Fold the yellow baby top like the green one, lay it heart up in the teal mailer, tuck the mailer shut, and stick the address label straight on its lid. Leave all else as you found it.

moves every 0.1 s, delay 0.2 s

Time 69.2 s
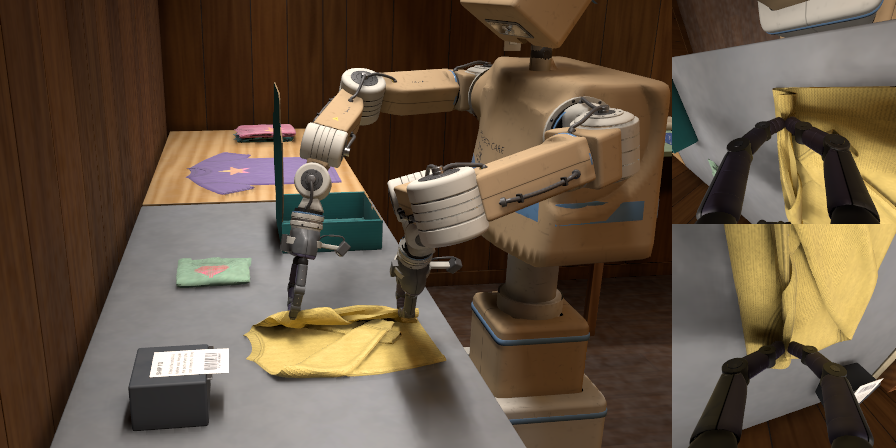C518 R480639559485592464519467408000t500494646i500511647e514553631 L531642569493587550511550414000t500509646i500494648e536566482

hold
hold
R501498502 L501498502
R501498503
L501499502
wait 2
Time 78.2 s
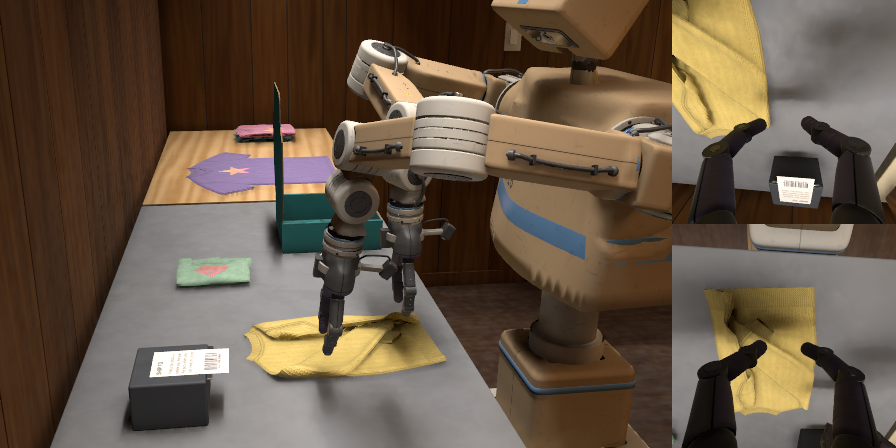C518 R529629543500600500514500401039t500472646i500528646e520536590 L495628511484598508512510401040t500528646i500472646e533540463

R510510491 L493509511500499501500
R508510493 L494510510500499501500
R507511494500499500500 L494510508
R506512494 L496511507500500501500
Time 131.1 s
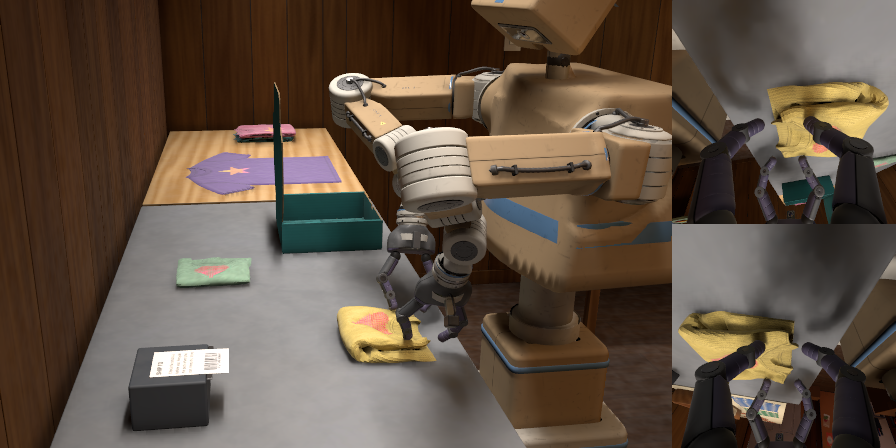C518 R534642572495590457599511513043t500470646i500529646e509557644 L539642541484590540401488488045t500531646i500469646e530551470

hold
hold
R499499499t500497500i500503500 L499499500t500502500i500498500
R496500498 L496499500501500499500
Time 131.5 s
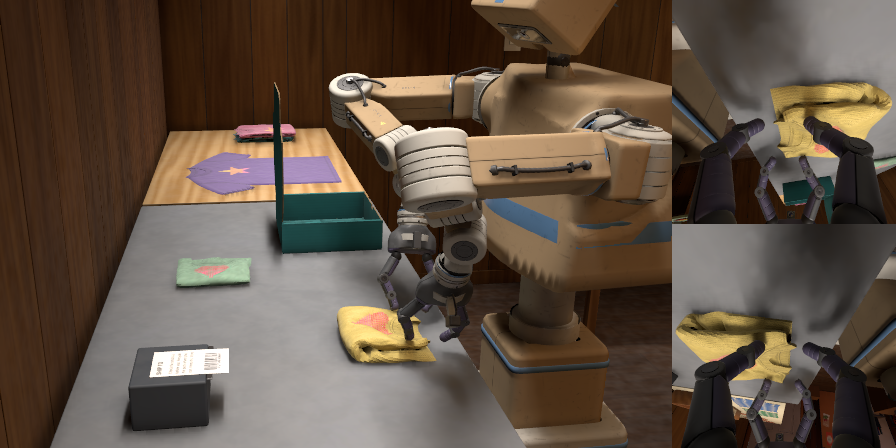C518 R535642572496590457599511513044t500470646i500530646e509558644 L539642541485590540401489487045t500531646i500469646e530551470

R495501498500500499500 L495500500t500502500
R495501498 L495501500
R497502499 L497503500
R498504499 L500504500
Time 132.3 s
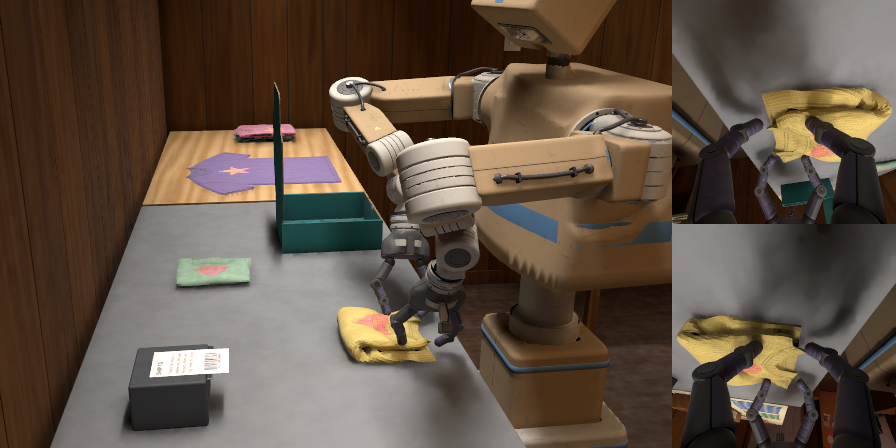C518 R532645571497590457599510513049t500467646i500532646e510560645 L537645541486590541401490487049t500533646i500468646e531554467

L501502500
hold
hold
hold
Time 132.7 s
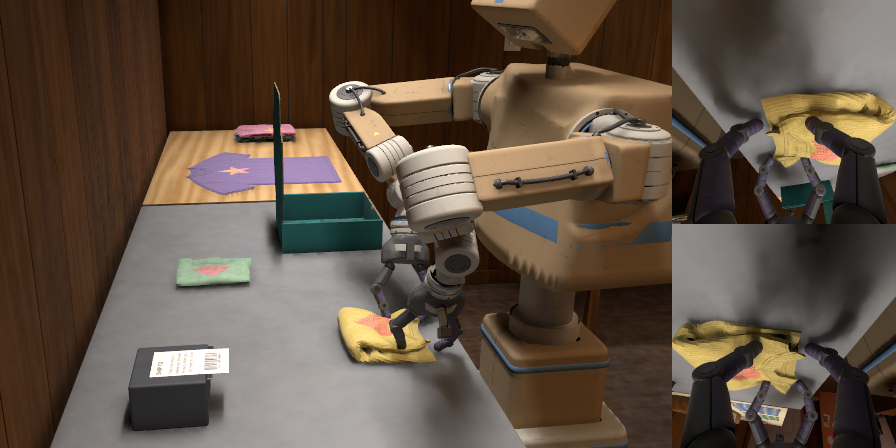C518 R532647571497590457599510513049t500467646i500533646e510562646 L537647541486590541401490487049t500533646i500468646e531556467

hold
hold
Rt500499501 L500499501
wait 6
Rt500500499
hold
R501500500 L501500500
R501502500 L501501500
R501502500 L501501500
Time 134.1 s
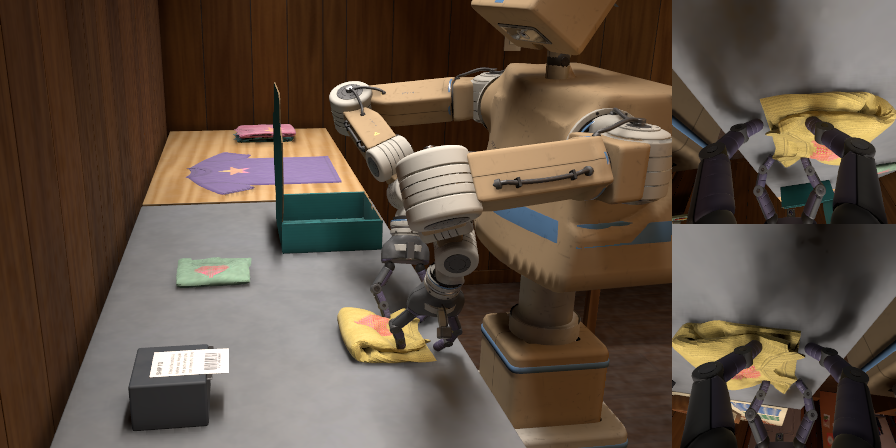C518 R532647571496590457599510513050t500466646i500533646e510562646 L536647541486590541401490487049t500533646i500468646e531556467

R501501500 L501501500
R501502500 L501502500
Rt500501500 L501502500t500501500
R500501500i500501501 Li500499501
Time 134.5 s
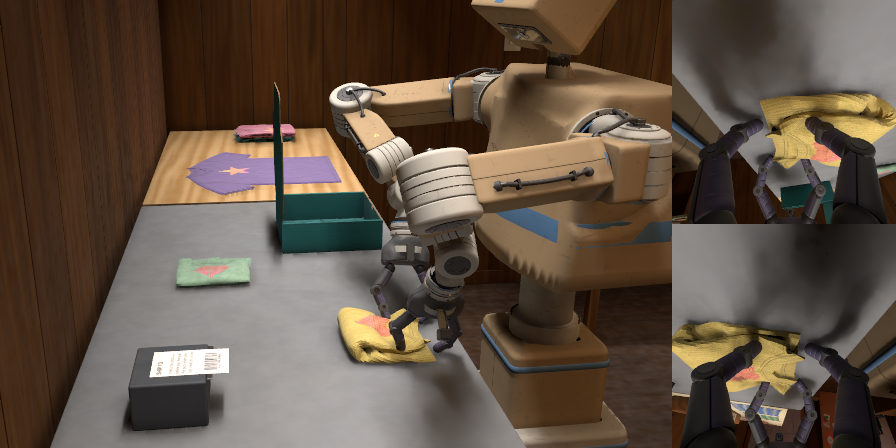C518 R532648571497590457599510513050t500466646i500532646e510563646 L536648541486590541401490487049t500533646i500468646e531557467

Rt500501501i500502501
Li500498501
hold
R501502500
Ri500502501 Li500497502
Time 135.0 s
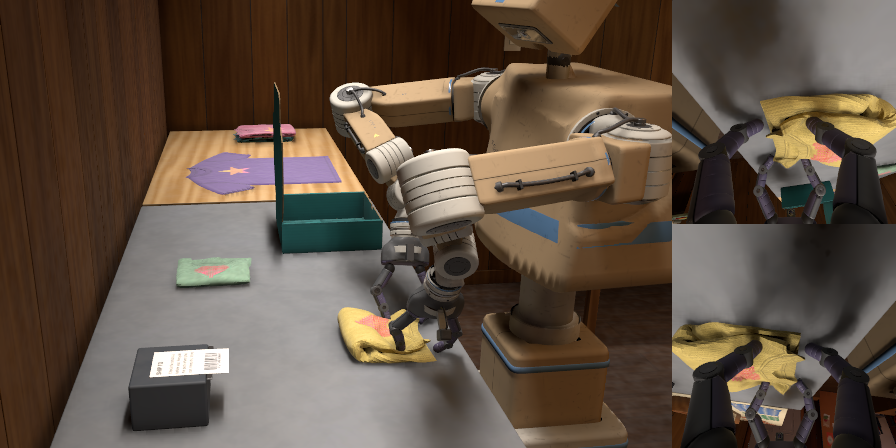C518 R532648571497590457599510513049t500466646i500532646e510563646 L537648541486590541401490487049t500534646i500468646e531557467

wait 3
Li500496502
hold
Rt500500499i500503502 Lt500500501
hold
Li500495501
hold
Rt500504501i500496501 Lt500493500i500504501
R500501500i500495500 Li500505500
Rt500504500i500495500 Lt500493499
Rt500506500i500494500 Lt500493499i500505500
R501501500t500506500i500495500 L500501500t500493499i500505500
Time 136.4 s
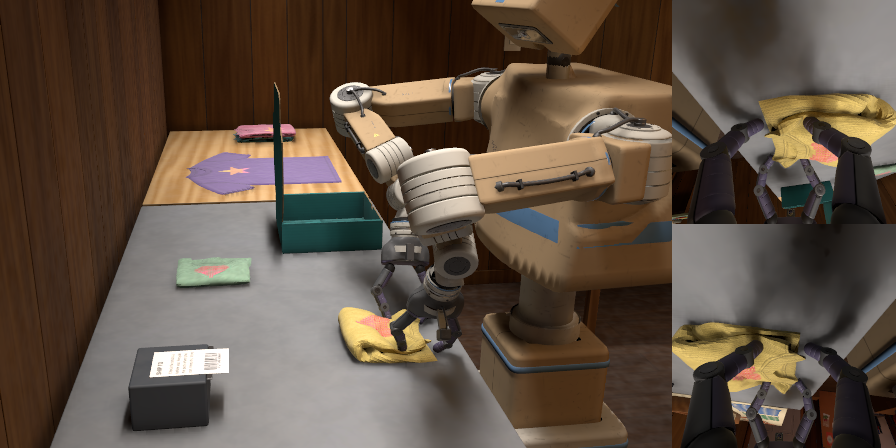C518 R532648571497590457599509513047t500468646i500531647e510563646 L537648541486590541401491488044t500529647i500469647e531557467

Ri500495500
Rt500506500i500495500 Lt500495500i500505500
Rt500506500i500495500 Lt500495500i500505500
R502502500t500506500i500495500 Lt500495500
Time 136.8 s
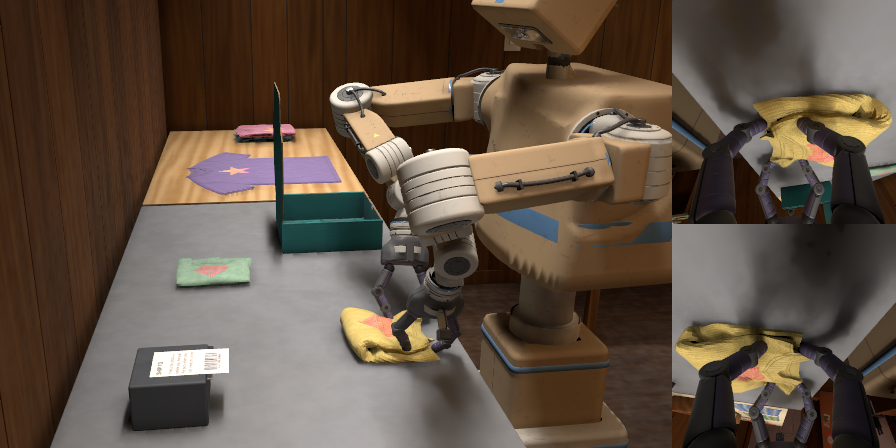C518 R532648571496590457599510513037t500473646i500526647e510563646 L536648541486590541401490487034t500523646i500472646e531557467

Rt500507499i500495500 L501502500t500495500i500505500
Rt500502499i500495500 Lt500495500i500504500
Ri500495500 L501501499t500495500i500504501
Ri500495500 Lt500494500i500504501
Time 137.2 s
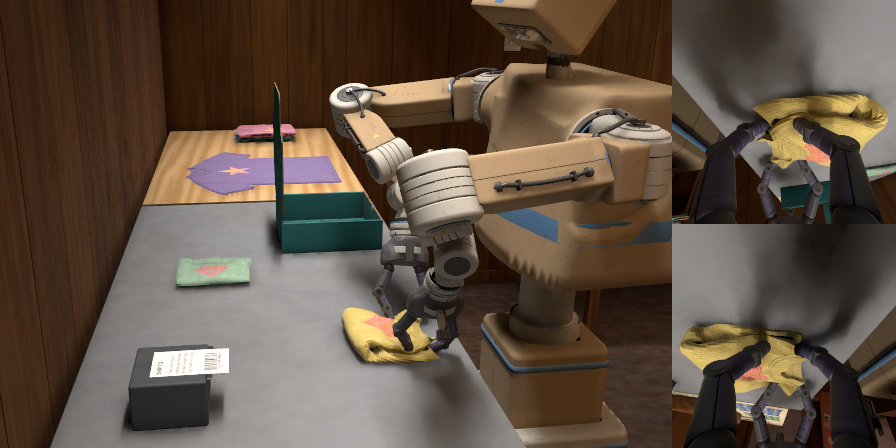C518 R532648571496590456599511512029t500476647i500522647e510563646 L536648541486590541401490487027t500519646i500475646e531557467

Ri500494500 L502502500t500494499i500505500
Rt500501500i500494500 Lt500494500i500506500
Rt500500501i500494500 Lt500494500
Ri500494499 Lt500497500i500505500
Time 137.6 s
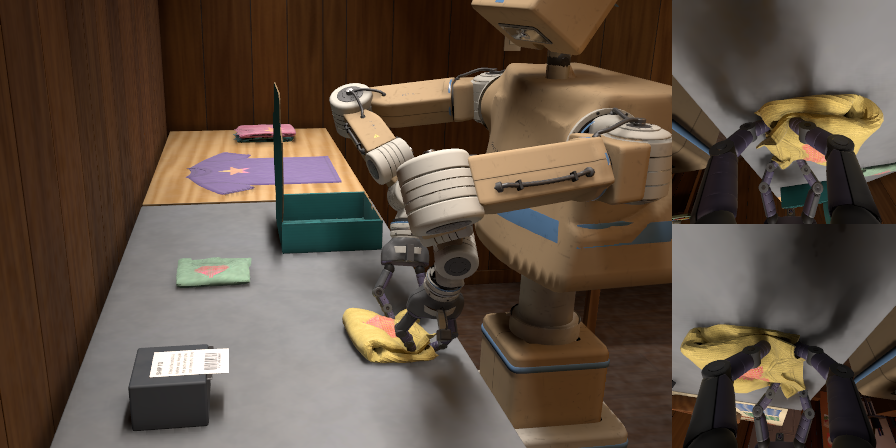C518 R532648571496590456599511513023t500476646i500516647e510563646 L536648541485590541401490487018t500513647i500478647e531557467

Ri500494500 L502501500t500500499i500506500
R502502501i500494500 Li500506500
Ri500494500 L502502500i500506499
Rt500500499i500493499 Li500507500
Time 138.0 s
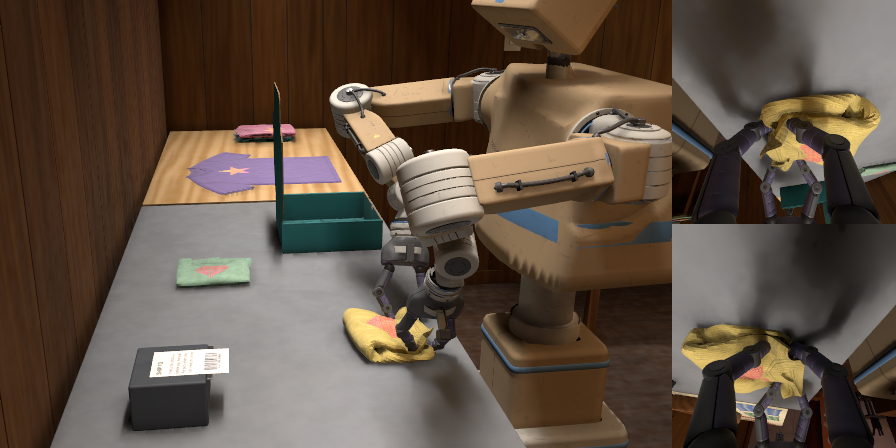C518 R532648571496590456599511513018t500476647i500510647e510563646 L536648541485590541401489487011t500511647i500483647e531557467

Ri500493499
Rt500504499i500495498 Li500506500
Rt500516495i500482489 Li500507499
Rt500526490i500469478 Li500508499
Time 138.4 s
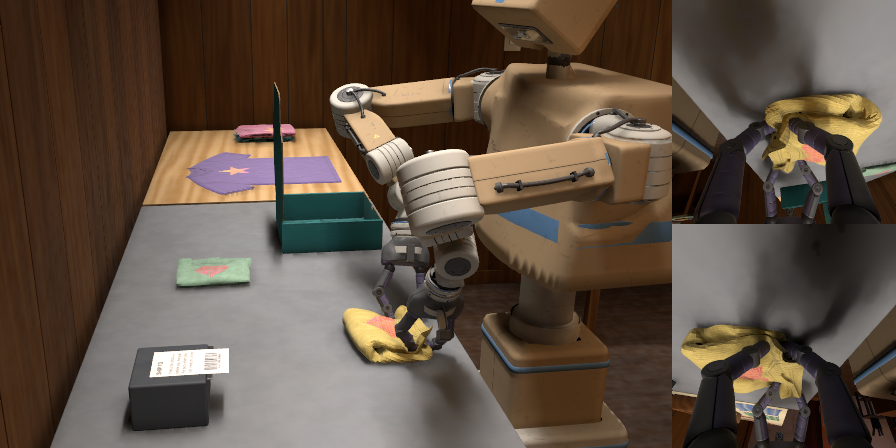C518 R532648571496590456599511513012t500475646i500504647e510563646 L536648541485590541401490487008t500512646i500488647e531557467

Rt500529487i500466473
Ri500468475 Lt500499500i500508499
Lt500492497i500514494
Lt500481491i500528483
R502502500 Lt500471484i500540471
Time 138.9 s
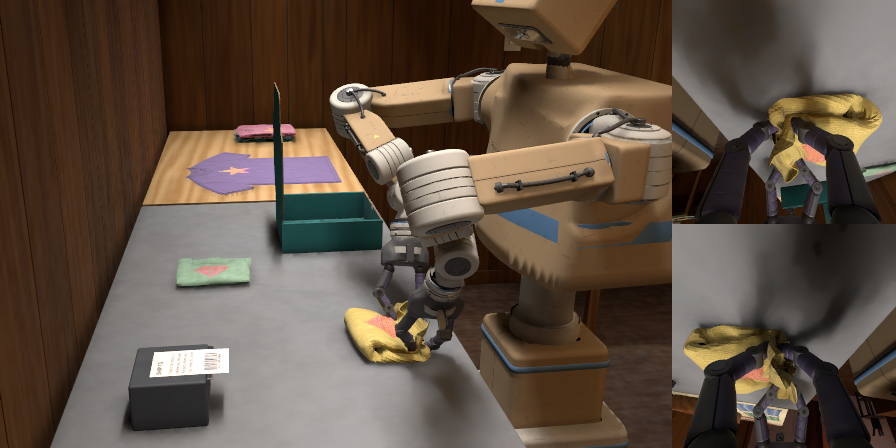C518 R532648571496590456599511513002t500481645i500499644e510563646 L536648541485590541401490487004t500513646i500492648e531557467

Lt500471483i500540470
hold
L502502499
hold
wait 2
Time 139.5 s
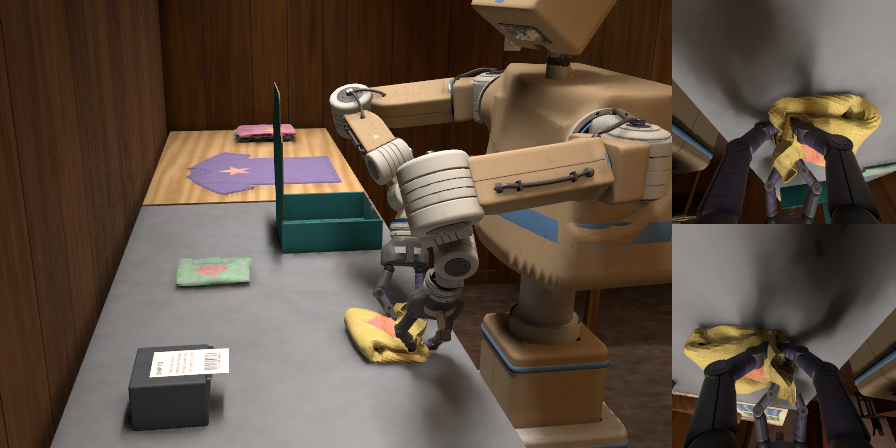C518 R532648571496590456599511512002t500481644i500499644e510563646 L536648541485590541401489487001t500511645i500494647e531558467

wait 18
R502501501
R502498501 L502498499
R501495501501500499500 L501495499
R500491500 L500491499
R499488500 L499488499t500474486i500537474
R499486499 L498487499t500480490i500530481
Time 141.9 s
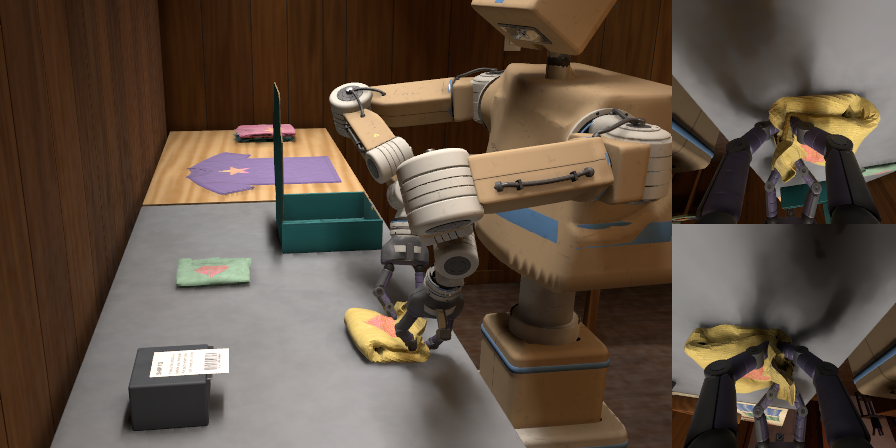C518 R532647571496590457599510512002t500481644i500499644e510562646 L536647541485590541401490487001t500511645i500494647e531557467

R497485499 L497485499t500486494i500522488
R496485500500500501500 L496485499499500501500i500521489
R496485500500500502500 L495485499499500502500
R496486499500500502500 L495485499500500502500
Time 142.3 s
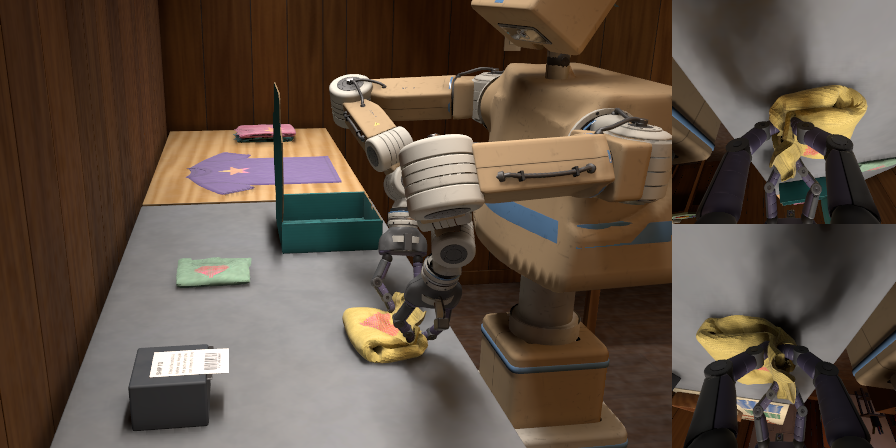C518 R530642571496590457599510513002t500481645i500499644e510557646 L535642541485590541401490487001t500511646i500494647e531552466

R495486499500500502500 L495486499500500502500
R495486499 L495487500500500502500
R495488499500500501500 L495488500
R495490499500500502500 L496490500500500501500
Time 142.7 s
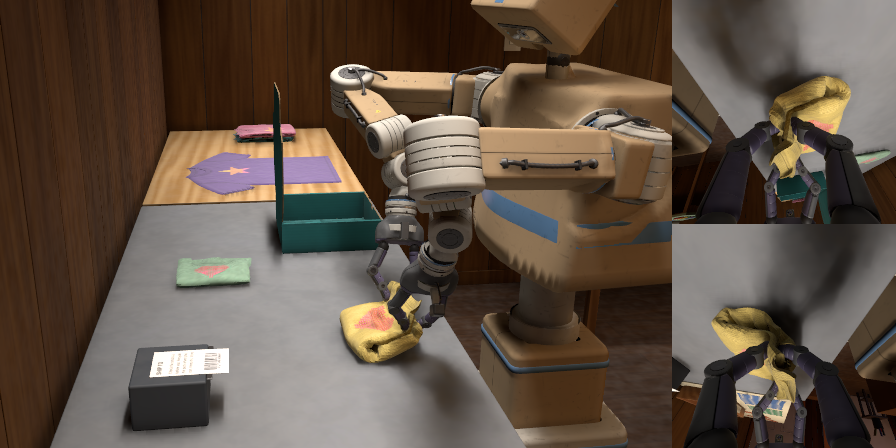C518 R528636571494590457598513512002t500481645i500499644e510552646 L532636540483590540402487487001t500512646i500494647e532546466

R496492499 L496491500
R499495499 L498495500500500501500
hold
L502499500
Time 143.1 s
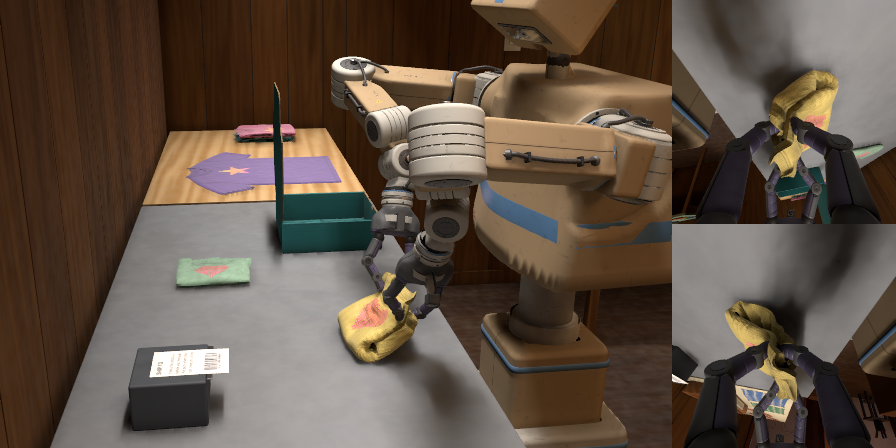C518 R526632571492590457598515512002t500481645i500499644e510548646 L530633540482590540402486487001t500512646i500494647e533542465

hold
hold
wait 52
R498495500500500501500 L498496500500500501500
R496492500 L495493499
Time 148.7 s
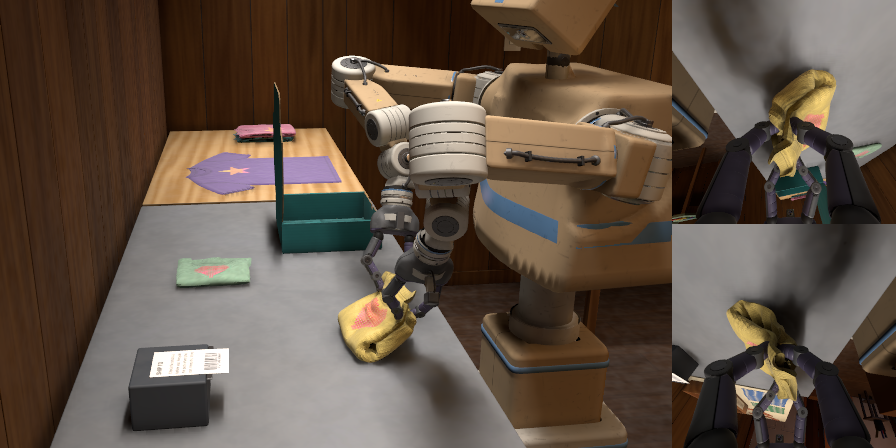C518 R525632570492590457598515512002t500481645i500499644e510548646 L530632540481590540402485487001t500512646i500494647e533542465

R494491499499500501500 L494491499499500501500
R493490499499500502500 L493490499499500502500
R492489499500499502500 L492489499e503489499
R492488499500499502500 L492488499500500502500
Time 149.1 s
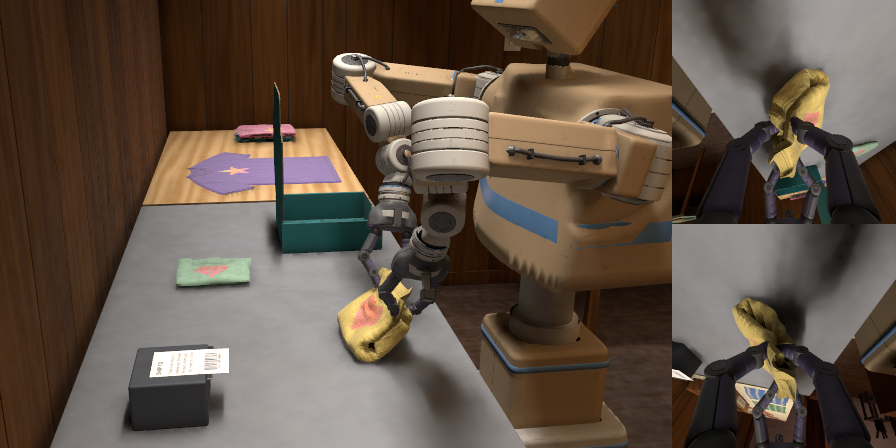C518 R523630570491590457598516512002t500481645i500499644e510546647 L528630540480590540402484487001t500512646i500494647e533540465

R491487499500500502500 L491486499500500502500
R490486499499500503500 L491486498500500502500
R490486499499500503500e503488503 L490485498500500503500
R489484498e503488504 L489484499499500503500
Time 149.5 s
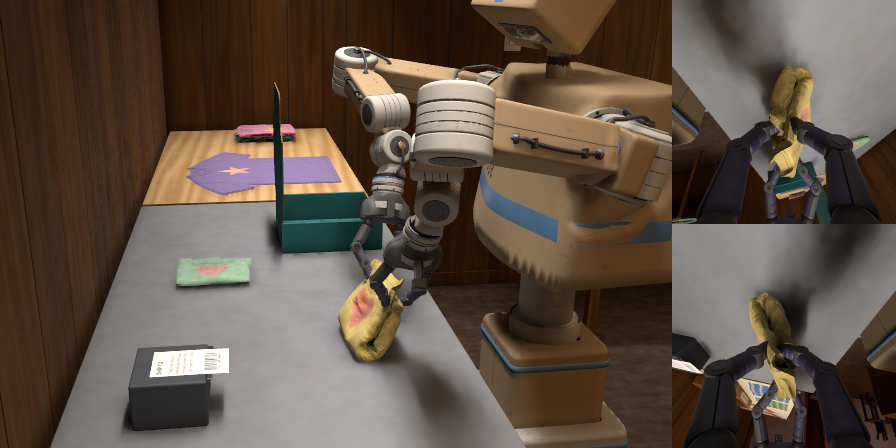C518 R519625570489589456597519513002t500481645i500499644e511543648 L524625539478589540403481488001t500512646i500494647e535536464

R489483498500500503500e503488503 L489483499499500503500
R489484499500500504500 L490484499499500503500
R489483498499500504500 L488483498500500503500
R488482498499500503500 L488482498500500503500
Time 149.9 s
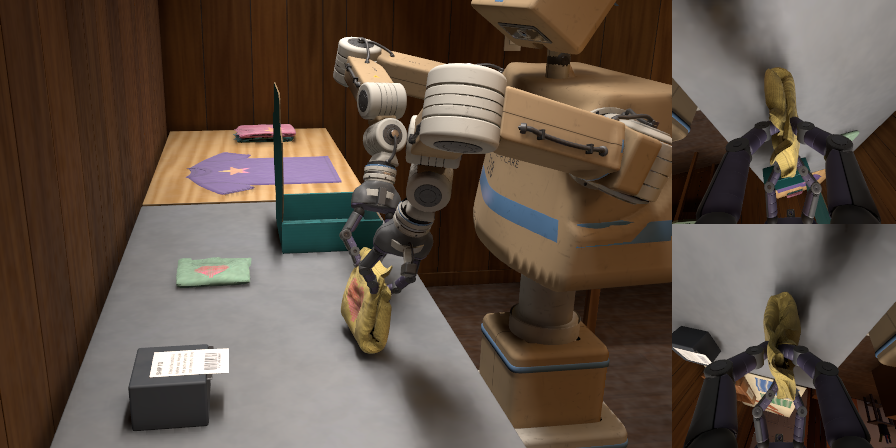C518 R514619569486588455597522513002t500481645i500499644e512538649 L519619539474589539403477488001t500512646i500494647e536531463

R488482498500500503500 L488482498500500504500
R490482498500500504500 L490482499499500504500
R492481499499500504500 L491482499499500504500
R494481500499500503500 L493482499499500503500
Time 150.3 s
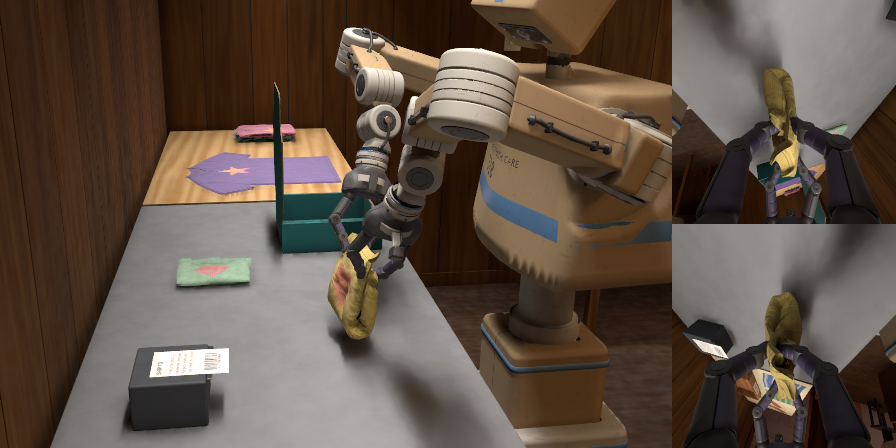C518 R508612568481587455595527512002t500481645i500499644e514533650 L513612538470587539405473488001t500512646i500494647e539527462

R495481499500500503500 L495481499500500503500
R496482499500500503500 L497481500500500503500
R497482499 L498482499e507488500
R498482500499500502500 L498482500499500502500
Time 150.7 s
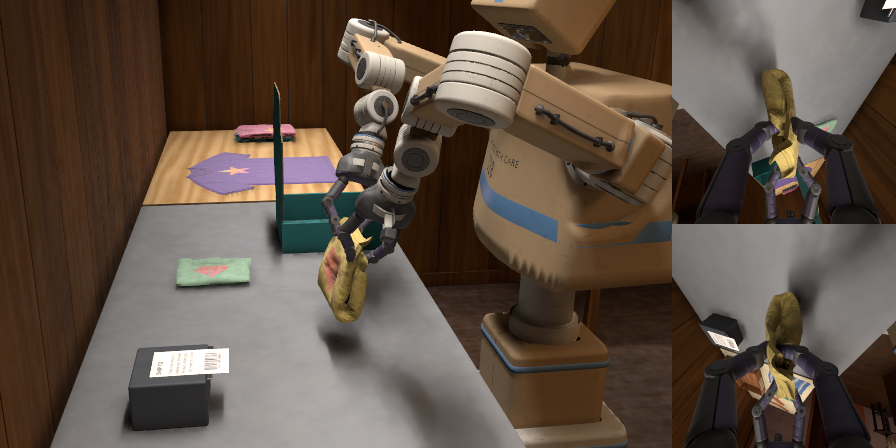C518 R505604568477586454594532512002t500481645i500499644e516529651 L509604537466586538406468488001t500512646i500494647e541523461

R499483500500500503500 L499483500
R500484500500500502500 L500484500500500502500
R500484499500500502500 L499485499500500502500
R500486500 L500486500500500502500
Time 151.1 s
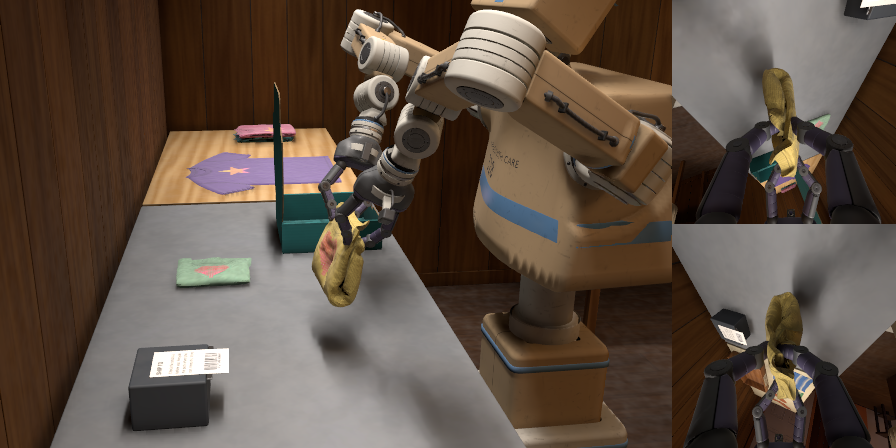C518 R503597568474585454593535512002t500481645i500499644e518525652 L508597537464585537407465489001t500512646i500494647e544517462

R501488500500500501500 L501487501
R501489500499500502500 L501489500500500501500
R501493500 L501493500
hold
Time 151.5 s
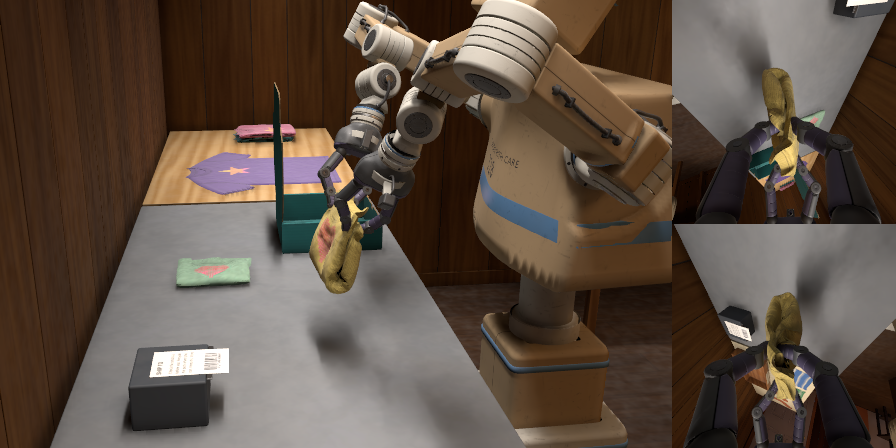C518 R503592568473585454592536512002t500481645i500499644e519521652 L507592537461584537408463488001t500512646i500494647e547515461

hold
hold
hold
hold
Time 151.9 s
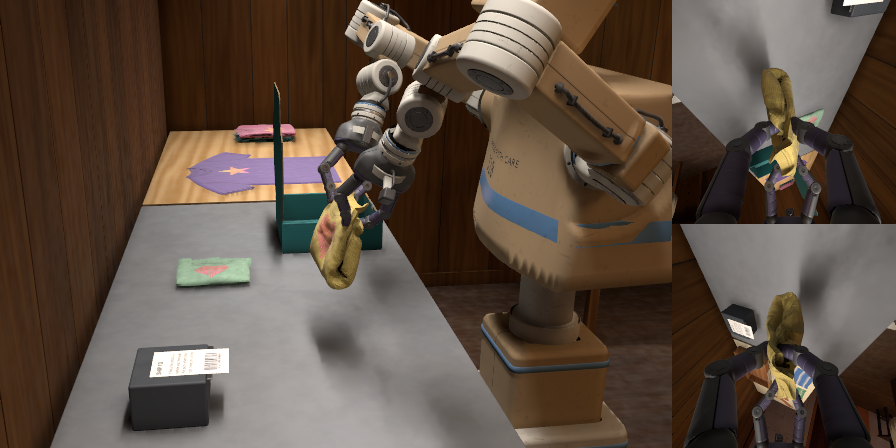C518 R503590568471584453592538512002t500481645i500499644e520521653 L507590537461584537408463488001t500512646i500494647e547514461

hold
hold
B500496500
B499490500
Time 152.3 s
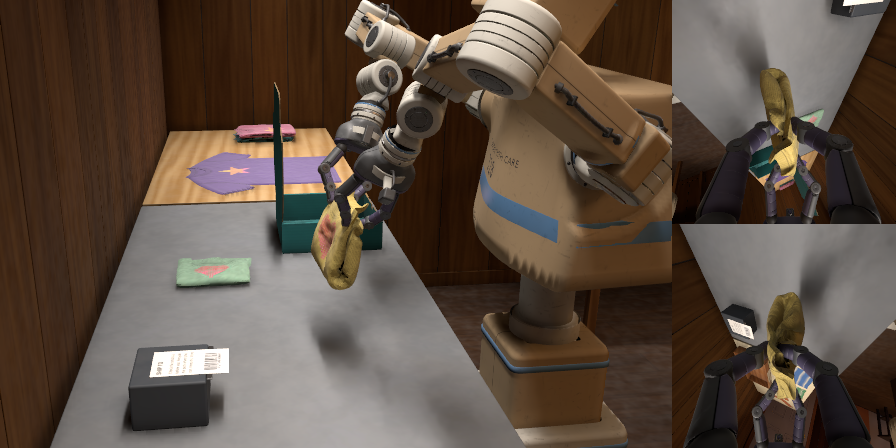C518 R503590568471584453592538512002t500481645i500499644e520521653 L507590537461584537408463488001t500512646i500494647e547514461

R501498502500500500500 B497483500
B496476500
B496469500
B495463500
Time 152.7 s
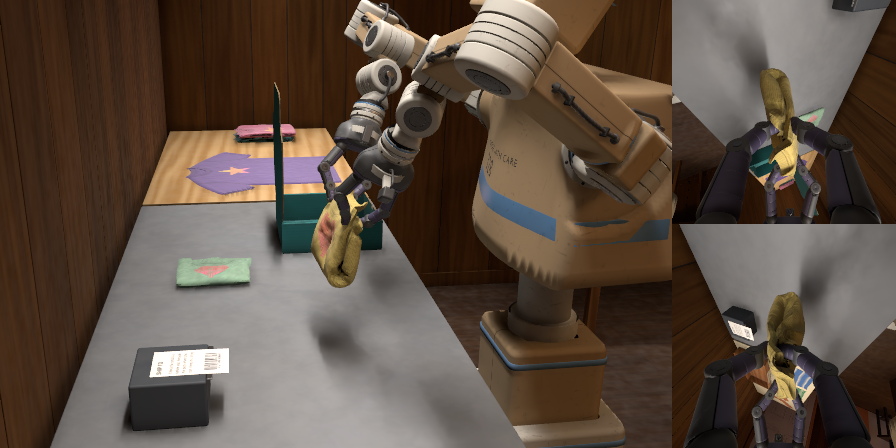C518 R503590571472584454592538512002t500481645i500499644e520521657 L507590541461584538408463488001t500512646i500494647e547514465

B495458500
B494451500
B493446500
B492442500
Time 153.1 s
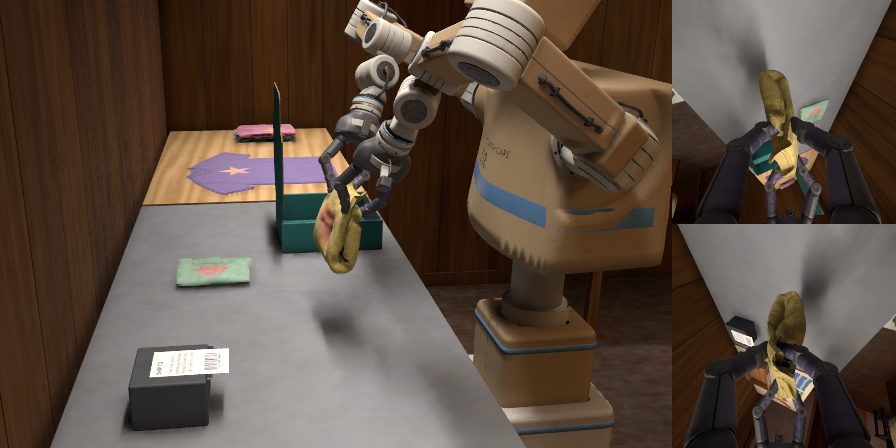C518 R503590587472584454592538512002t500481645i500499644e520521672 L507590557461584538408463488001t500512646i500494647e547514480

B492438500
B492436501
B491432501
B491431500
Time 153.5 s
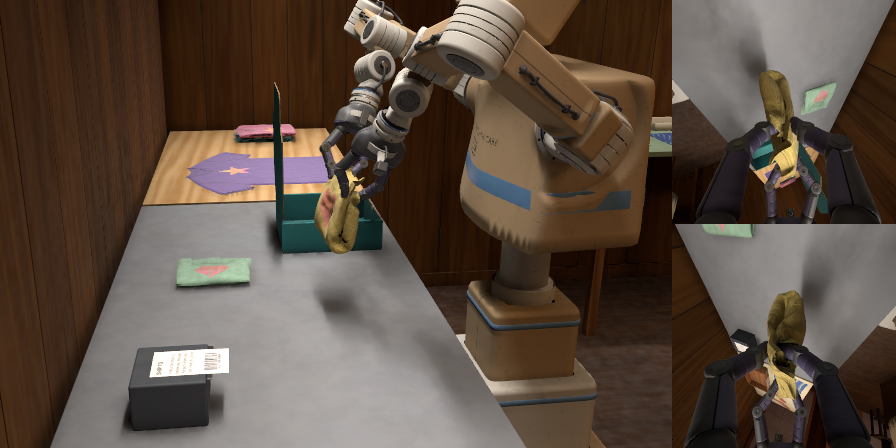C518 R503590612472584454592538512002t500481645i500499644e520521697 L507590582461584537408463488001t500512646i500494647e547514505

B490430500
B490430500
B491432500
B491432500
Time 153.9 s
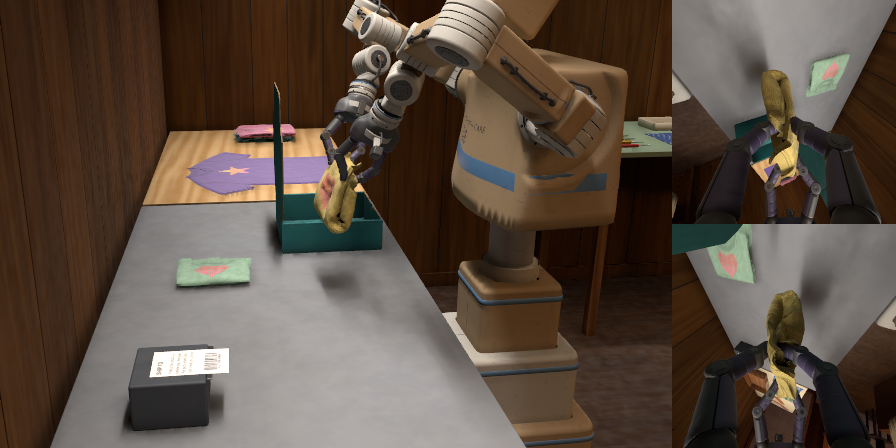C518 R503590638472584454592538512002t500481645i500499644e520521727 L507590607461584538408463488001t500512646i500494647e548514535

B491434500
B492438500
B493441500
B493446501
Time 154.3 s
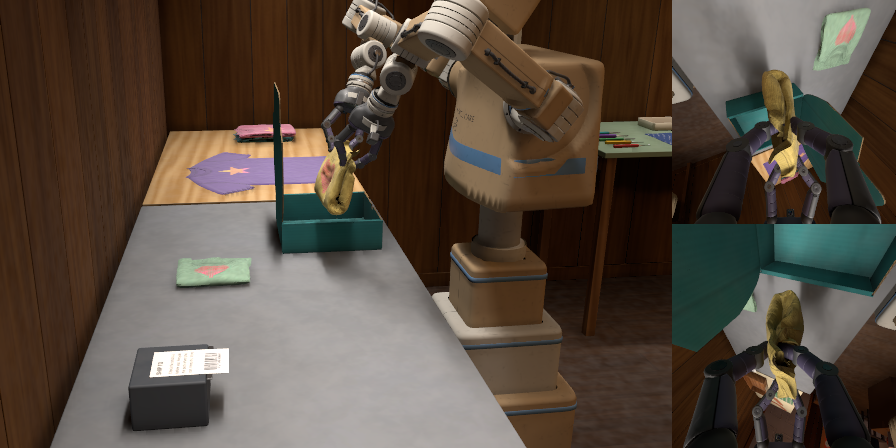C518 R503590672472584453592538512002t500481645i500499644e520521757 L507590642461584537408463488001t500512646i500494647e548514565

B493450501
B494456500
B495461500
B496467500
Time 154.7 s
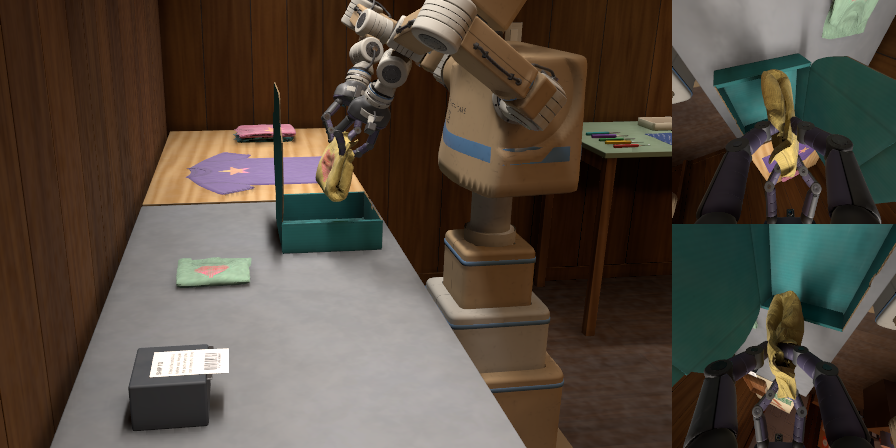C518 R503590696472584453592538512002t500481645i500499644e520521781 L507590666461584537408463488001t500512646i500494647e548514589

B496474500
B497480500
B498487500
hold
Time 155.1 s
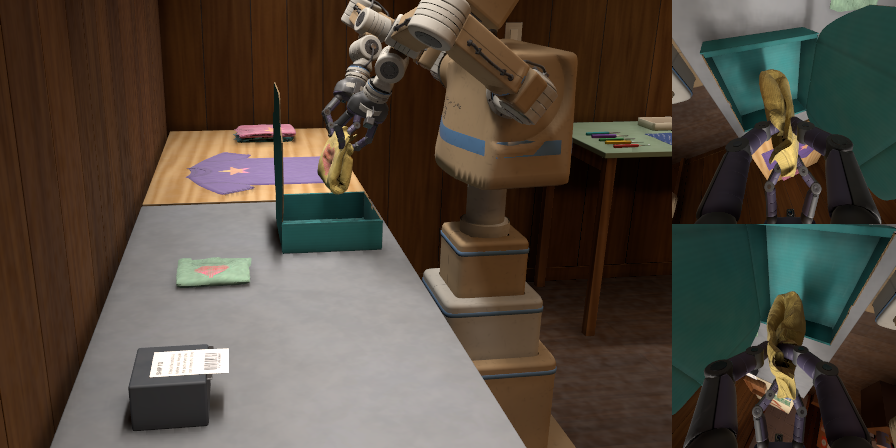C518 R503590711472584453592538512002t500481645i500499644e520521796 L507590681461584537408463488001t500512646i500494647e548514604

hold
hold
hold
hold
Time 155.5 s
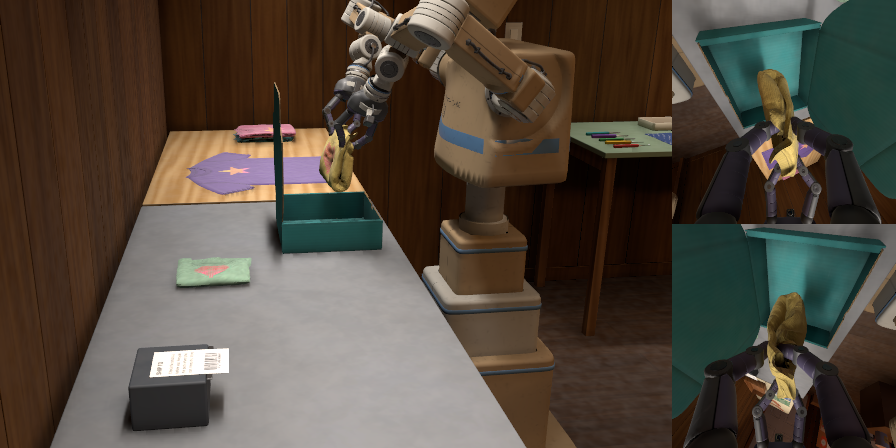C518 R503590714472584453592538512002t500481645i500499644e520521799 L507590684461584537408463488001t500512646i500494647e548514607

hold
hold
hold
hold
